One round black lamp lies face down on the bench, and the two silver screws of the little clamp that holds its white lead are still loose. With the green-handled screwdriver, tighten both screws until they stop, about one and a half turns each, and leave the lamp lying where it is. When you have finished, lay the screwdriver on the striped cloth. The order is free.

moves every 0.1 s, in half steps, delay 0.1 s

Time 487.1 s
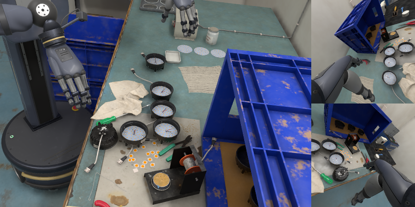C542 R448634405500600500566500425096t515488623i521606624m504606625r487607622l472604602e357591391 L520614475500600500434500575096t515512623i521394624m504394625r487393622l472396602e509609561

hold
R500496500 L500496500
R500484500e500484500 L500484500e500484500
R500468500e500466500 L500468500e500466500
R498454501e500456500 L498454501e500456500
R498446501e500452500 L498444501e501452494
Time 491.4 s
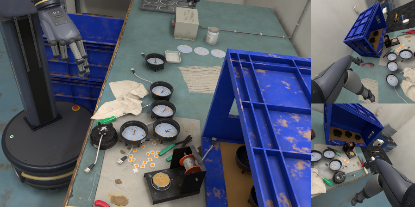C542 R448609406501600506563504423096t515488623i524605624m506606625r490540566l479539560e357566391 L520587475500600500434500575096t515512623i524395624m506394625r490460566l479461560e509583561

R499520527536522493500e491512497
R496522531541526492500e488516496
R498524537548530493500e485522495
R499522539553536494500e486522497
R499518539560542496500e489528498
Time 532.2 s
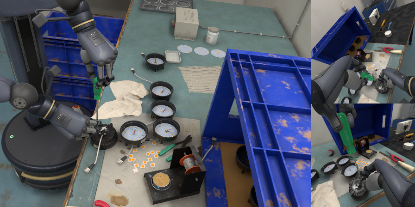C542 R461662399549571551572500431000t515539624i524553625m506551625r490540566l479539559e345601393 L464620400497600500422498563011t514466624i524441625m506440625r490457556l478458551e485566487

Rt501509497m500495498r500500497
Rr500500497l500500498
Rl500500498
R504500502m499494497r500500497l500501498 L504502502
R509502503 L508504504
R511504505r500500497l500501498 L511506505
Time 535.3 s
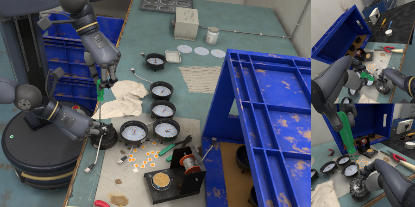C542 R463665401549571551572499431000t515540624i524552625m506551625r490542556l478542551e347604393 L466622401497600500422498563010t514466624i525442625m506440625r490457556l478458551e487568488

R501500504 L501502502
hold
R502502503 L501502502
L501502502500502500500
Ri499496499r500501499 L501504502500516500500
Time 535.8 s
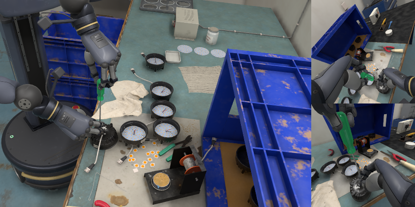C542 R463665401549571551572499431000t515540624i524552625m506551625r490542556l478542551e347604394 L466622401497600500422498563010t514466624i525442625m506440625r490457556l478458551e487568489

L501504502500532500500
L501502502499540498500
R501502502 L500502500497540499500
L500500500498540501500
L500500500498540501500
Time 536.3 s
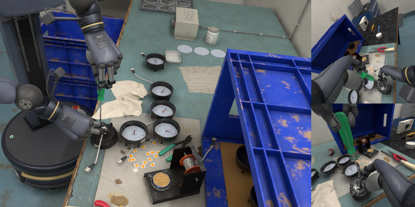C542 R464665401549571551572500431000t515540624i524552625m506551625r490543556l478542551e347604394 L466623402498600500444499583010t514466624i525442625m506440624r490457556l478458551e492570494

L500500500500540500500e516502521
L500500500500540500500
L500500500498538501500
L500500500498536501500
L503502501497524499500
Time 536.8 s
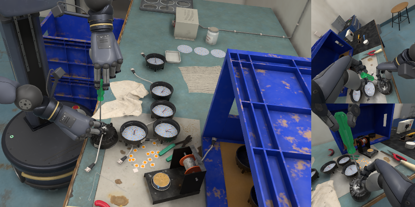C542 R463665401549571551572500431000t516540624i524552625m506551625r490543556l478542551e347604394 L466623402498600501477499597010t515466624i525442625m506440624r490457556l478458551e496572499

R500502500 L502502499
L499504498
R499504498 Lt503475490i496516493
hold
hold
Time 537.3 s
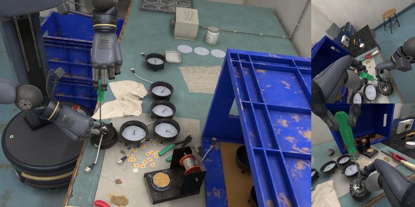C542 R464665401549571551572499431000t516540624i524552625m506551625r490543556l478542551e347604394 L466623401498600500485500599010t515466624i525442625m506440624r490457556l478458551e496573500

L500504500
Rt499510497i499497499m499495498
hold
L495504503502500499500
R497502499 L491504504
L487504506501500497500
R497502499 L487504506
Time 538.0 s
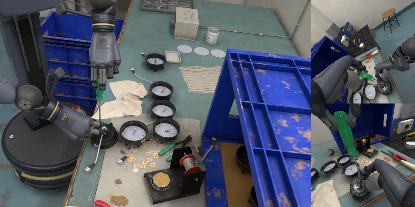C542 R463665401549571551572499431000t516540624i524552625m505551625r490543556l478542551e347604394 L465623402499600500485500599010t515466624i524442625m506440624r490457556l478458551e496572499

hold
L498504501502498499500
hold
hold
L500504500500506500500
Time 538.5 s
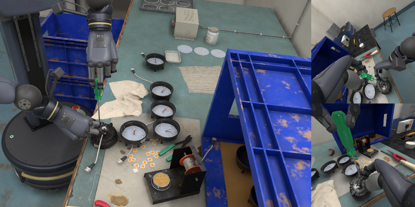C542 R463665401549571551572499431000t516540624i524552625m505551626r490543556l478542551e346604394 L464623403500600500484500599010t515467624i524442625m506440624r490457556l478458551e496572499

L500506500501538502500
L500506500503572501500
Rt498509496 L503504501503588501500
L503506501501590502500
L502506499499592503500
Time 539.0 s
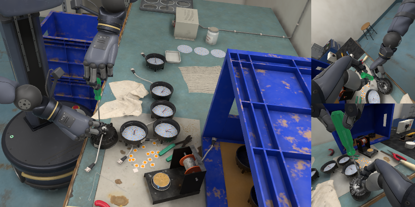C542 R463665401549571551572499431000t516539624i524552625m505551625r490543556l478542551e346604394 L464623403500600501534499594011t516467624i524442625m506441624r490457556l478458551e497576500

L500506500501594502500
R500502500 L498506501501594502500t501474490i496517493
L497506499501592502500
L499506498500592500500
L498506501500588500500
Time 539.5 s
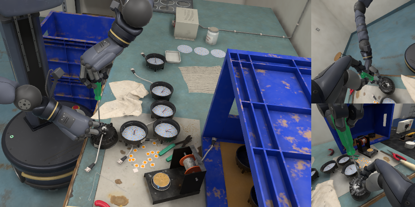C542 R463665401549571551572500431000t514540623i524552625m505551625r490543556l478542551e346605394 L464623402500600500593500538011t516467624i523441625m505441624r490457556l478458551e487583488

L497506502503556501500t499475490i497517493
L497506502503522501500
hold
Rt501509497i499496498 L505506504
Rt501507498i499497499m500495498
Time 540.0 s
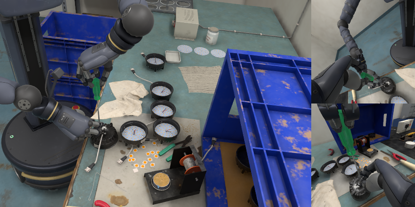C542 R463665401549571551572499431000t514540623i524552625m505551626r490543556l478542551e346605394 L463623402499600500600501505011t516466624i523441625m505441624r490457556l478458551e471579475

Rt500502499i500499499m500498499
Rt500499500i500501500m500501500
Rt500498500i500502500m500502500
Rt500497500i500504500m500504500 Lt498475490
Rt500496500i500505500m500505500
Rt501487501i500513500m500515500r500498504l500498504
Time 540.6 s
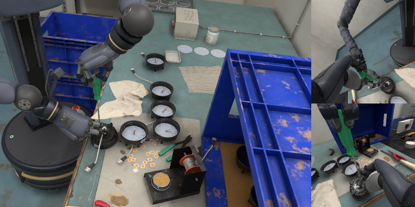C542 R463665401549571551572500431001t514538623i524554625m505553626r490543556l478542551e346605394 L463623403499600500600501505011t516466624i523441625m505441624r490457556l478458551e472579475

Rt501479501i500520501m500518500l500499503
Rt501479501i500521500m500522500r500498507l501498506
Rm501515500
Rr500500504l500500503
Ri499502500r500500502l500500502
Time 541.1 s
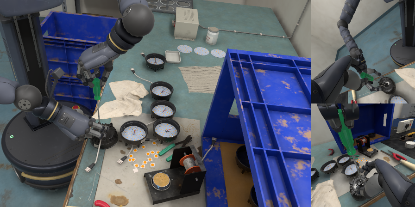C542 R463665401549571551572500431049t515514625i524579625m506579626r490541563l479539557e346605394 L463623403499600500600501505011t514466624i523441625m505440624r490457556l478458551e472579475

Rr500500502l500500502
Rr500500502
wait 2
R497484495507502493500t500503500i500499500m500498500
R493466493513504484500t501509499i500496500m500495499r500500499l500500499
R489452491519506478500t500502500i500499500m500499500r500499500l500500501
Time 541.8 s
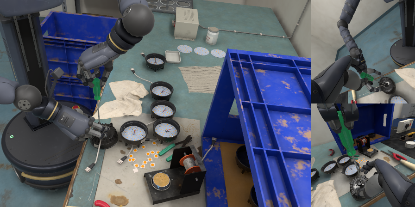C542 R463663401552567553571499430050t515514625i523580625m506579626r490541566l479539559e344603393 L464623403499600500600501505011t514466624i523441625m505440624r490457556l478458551e472579475

R489448491522506476500t501508499i500495500m500496499r500500499l500500499
R492446491524508475500t499500500i500497500m500498500r500500501l501500501
R492448491524508475500t500505500r499500500l501500500
R489454495524506475500t500499500m500499500r500500501
R492458496523506473500t500504500i500497500m500498500
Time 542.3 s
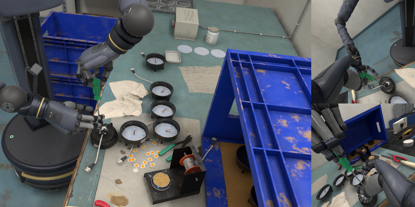C542 R461650399567545559567498426040t515520624i523575625m506575625r490540565l479539559e340598392 L463623403499600500600501505011t514466624i523441625m505440624r490457556l478458551e472579475

R492464498521508474500t500499500i500498500
R494466499522508476500t500504500i500498500
R498470504524506475500t500500501i500498500m500498500
R503474508524506475500t500504500i500497500
R512482511517506479500t500502500i500497500m500497500
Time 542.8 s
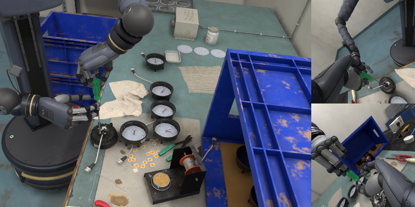C542 R459638399578515561562499421035t515523624i523572625m506573625r490540566l479539559e336599392 L463623402499600500600501505011t514466624i523441625m505440624r490457556l478458551e472579475

R520490516512504485500t500501500i500499500m500498500
R517498511507502493500t500508498i500496499m500497499r500500499l500500499
Rt500501500i500498500m500498500r499500500l500500501
Rt500505499i500497500m500498500l500499500
R500500500t501509498i500495499m500495499r500500498l500500498
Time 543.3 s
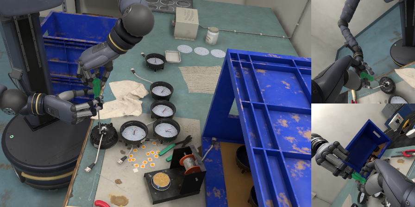C542 R462635401581500559559500419025t515528624i523568625m506569625r490540565l479539559e338605394 L463623403499600500600501505011t514466624i523441625m505440624r490457556l478458551e472579475

Rt500501500i500497500m500496500r500500501l501500500
R502500499t500501500i500499500m500499500r501500500l500501500
Rt500504499i500498500m500499500r500500499l500500499
Rt501514496i499493498m500494498r500500497l500500497
Rt501518494i499491497m500492497l501500497
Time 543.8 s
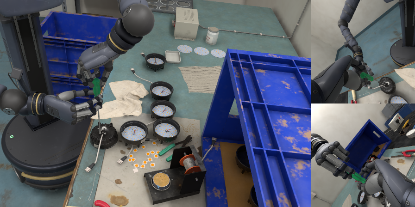C542 R462635401581500559559500419017t516533623i523564625m506565624r490540565l479539558e338605394 L463623402499600500600501505011t513466624i523441625m505440624r490457556l478458551e472579475

R501500497r500500497l501501497
Ri499491498m499495499r500500497
R501500497t502516495l500500498
Rr500500497l500500498
R502502499t502517494i499490497m500494498l500500498
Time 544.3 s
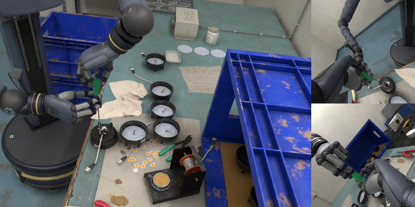C542 R462635401581500559559500419012t515534623i523562625m506561624r490540561l479540555e338605394 L463623402499600500600501505011t513466624i523442625m505440624r490457556l478458551e471579475

R502504499t502518494r500501497l500501498
hold
hold
R502504499r499501499l500501499
Lt500481493i498512495m501509496
Lt500493498i499504499m500503499
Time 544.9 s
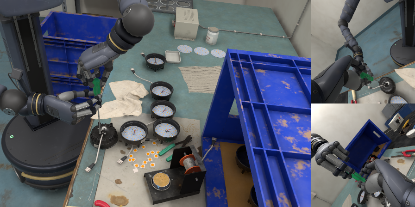C542 R462635401581500559559500419012t516534623i524562625m506561624r490541557l478541552e338605394 L463623403500600500600500505011t513467624i523442625m505440624r490457556l478458551e471579475

Rr500501499 Lt500501500i500499500m500499500
Lt500502500i500498500m499498500
Lt500503500i500496500m500496500
Lt500503500i500495500m500496500
R500504500 Lt502504500i500495500m501494500r500502504l501502504
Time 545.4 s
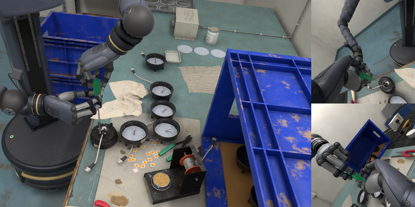C542 R462635401581500559559500419012t516535623i524562625m506561624r490542556l478542551e338605394 L464624403500600500600500505019t513471624i523438625m505436624r490457556l478458551e471580475

Li500496500m501497500r500501503l500501503
L500498500r500502507l501502506
L498498497m500500501r500500504
L497498495502496499500m500500501r500501503l500501502
L497498495501478497500t501500500r500500502l500500502e536502522
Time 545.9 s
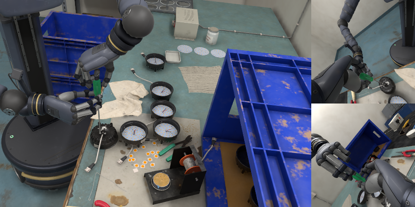C542 R462635401581500559559500419012t516535623i524562625m506561624r490542556l478542551e338605394 L463624402500600501600500505025t514474624i523434625m506433625r490459562l479460557e471579475

L501498497499458498500r500500502
Rt500517494r500501500 L504500502500446500500r500500502l501501502
L502502503498438501500r500500502l501500502
L500502500498424501500e571506571
L500500500500410500500i501499501r500501501
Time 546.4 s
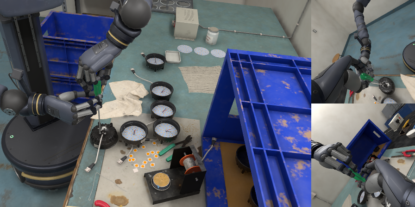C542 R462635401581500559559500419012t516535623i524562625m506561624r490543556l478542551e338605394 L463624402501600501588499548025t515474624i523434625m506433625r490459565l479461559e485582486

L498498501500408500500r500501501
L498500501498414501500
L499500498498416501500e520454530
L497500499500416500500e508464512
L497498499500416500500e498484497
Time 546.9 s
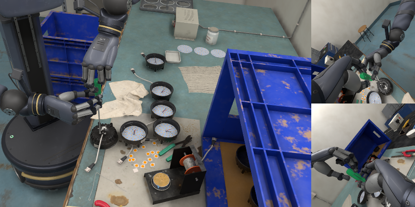C542 R462635401581500559559500419012t516535623i524562625m506561624r490543556l478542551e338605394 L463623402501600501519498598026t515474624i524433626m506433625r490460566l479461560e497574500

L499500498498410501500
L502502499499406498500
L501500497499400498500e461478452
L501498497499396498500
L501500497500394500500e438486435
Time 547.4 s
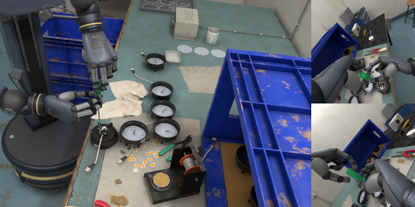C542 R462635401581500559559500419012t516535623i524562625m506561624r490543556l478542551e338605394 L463624402500600501445500584026t515474624i524433626m506433625r490460566l479461560e492571494

L502498499502394499500
L500500500502394499500
L498500501502394499500
L500502500502394499500e407512439
L498500501502400499500
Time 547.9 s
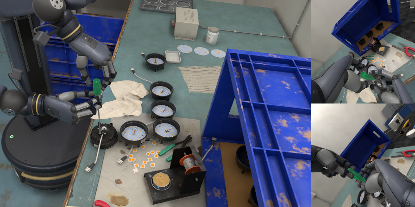C542 R462635401581500559559500419012t516535623i524562625m506561624r490543556l478542551e338605394 L463623402500600500400500493026t515474624i524433626m506433625r490460566l479461560e469572474

L498500501502434499500
Rt499517494 L498502501500474500500
hold
Lt500497501i500505500m500504500
Lt500490501i500507500m500505500
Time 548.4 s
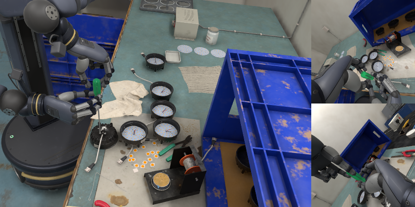C542 R462635401581500559559500419012t516535623i524562625m506561624r490543556l478542551e338605394 L463623402500600500407500464025t515473624i524433626m506434625r490460566l479461560e461573470

Lt500490500i500507500m500505500
Lt500494500m500505500
Lt500498499i499501499m500505500
Lt500493498i499506498m500502499
Lt501483495i498510497m500505497r500500497l500500498
L500500500t502478492i498512496m500507495
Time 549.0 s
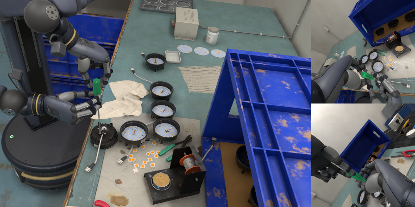C542 R462635401581500559559500419012t516535623i524562625m506561624r490543556l478542551e338605394 L463623402500600501407500464013t515467625i524438626m506439626r490460566l479461559e461573470

Lm500508496r500500497l501500497
Li498512496r500500497l501499497
Li498513496r500500497
Lt502479493m499508497r500500497l500500498
Lr500500497l500500498
Ll500500498
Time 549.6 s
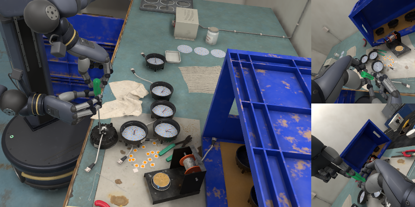C542 R462635401581500559559500419012t516535623i524562625m506561624r490543556l478542551e338605394 L463623402500600501407500464011t515466625i525438626m506440625r490460561l479460555e461573470

Lt502479492r500499497l500499498
Lt502484494i497511496m501504498
Lt501494498i499504499m500502499r500500501l501500500
Lt500501500i500499500m500499500l500501501
Lt500502500i500498500m499498500
Lt500503500i500497500m500496500
Lt500504500i500496500m500495500
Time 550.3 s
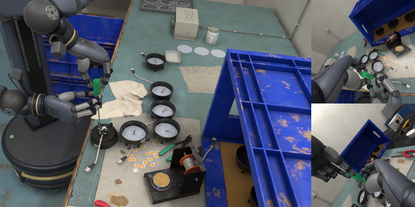C542 R462635401581500559559500419012t516535623i524562625m506561624r490543556l478542551e338605394 L463623402500600501407500464015t515468625i525436626m505439624r490460559l478460554e461573470

Lt500504500i499497500m501494501r500500502l500500502
Li499499500m501497501r500499503
Li499501499m501500500r500500504
Lr500500504l500500502
Lm500501500r500500502
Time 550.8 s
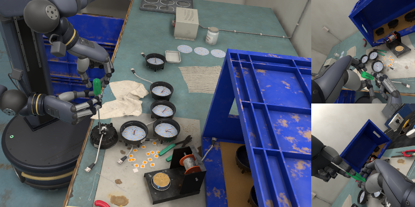C542 R462635401581500559559500419012t516535623i524562625m506561624r490543556l478542551e338605394 L463623402500600501407500464023t515472625i524434626m506434625r490460563l478460556e461573470

L502500496r500500502
L503500493t500495499i500503500m500502500r500500502l501501503
Lt500493499i500505500m500505500
L502500499t500494500
Lt500496500i500505500m500499500
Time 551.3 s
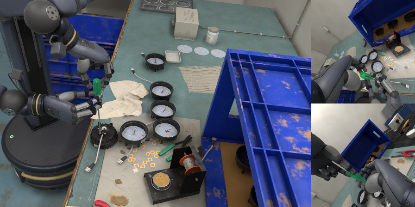C542 R462635401581500559559500419012t516535623i524562625m506561624r490543556l478542551e338605394 L463623401500600501407500464017t515469624i524437625m506436625r490460566l479461559e460573469

Lt500497499i499502499m500502499
Lt501484494i498507497m500508496r500500498l500499498
Lt502478491i498510496m499513495r500500497l501500497
Lt502478491i498511496
Lr500500497l501500497
L500498500r500500497
Ll500500498
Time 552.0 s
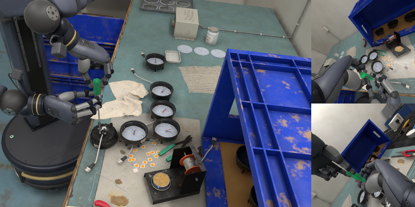C542 R462635401581500559559500419012t516535623i524562625m506561624r490543556l478542551e338605394 L463623401500600501407500464011t515465624i523440625m505438625r490460563l479461556e460573469

Lr500500497l500500498
hold
Lr500500497l500499498
hold
Rt498518493
L500500500r499499498l500499499
Rt499514495i498491498m500496499 L500502500
Rt500505498i499497499m500498499
Rt500499500i500501500m500501500 Lt501479492r500498499l500499499
Rt500498500i501502500m500502500
